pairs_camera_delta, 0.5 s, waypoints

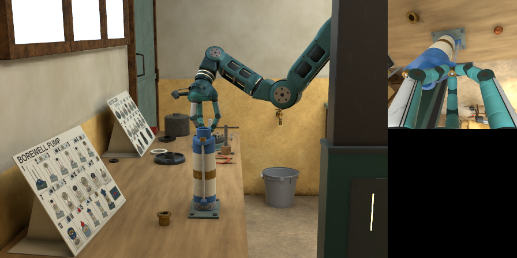R 35 2 1545, 6 100 5, 69 -8 72, 12, tips 0 -15 152, 12 7 152, -12 7 151. Base. Camera 565, -2 -98 -20

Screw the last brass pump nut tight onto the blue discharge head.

position x=+0 y=+0 z=+1 rotation rx=+0.4 ry=+19.6 rz=+4.1 grip=+1 thumb thumb_x=+0 thumb_y=+24 thumb_z=-14 index index_x=-28 index_y=-16 index_z=-21 middle middle_x=+26 middle_y=-15 middle_z=-19 | base forward=+0 left=+0 turn_left=+0.0
